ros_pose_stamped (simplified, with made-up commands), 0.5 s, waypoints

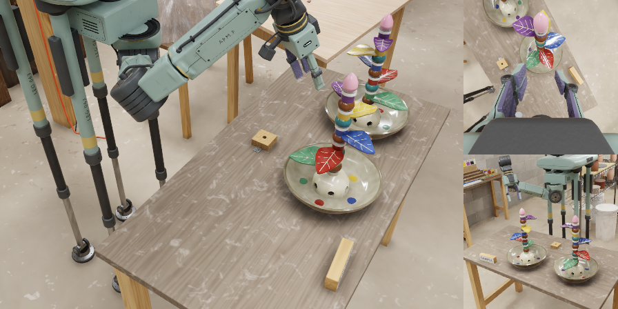R 733 10 418, 20 35 -91, 87 -50 0, 54. Base. Camera 1083 -851 998, -40 63 -67, 84 55 0
pose: {position: {x: 0.7326, y: 0.0097, z: 0.4180}, orientation: {x: -0.848, y: -0.488, z: -0.180, w: 0.105}}
gripper: {position: 0.0536}
base: {forward: 0.0000, left: 0.0000, turn_left: 0.000}

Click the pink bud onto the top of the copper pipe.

finished: true
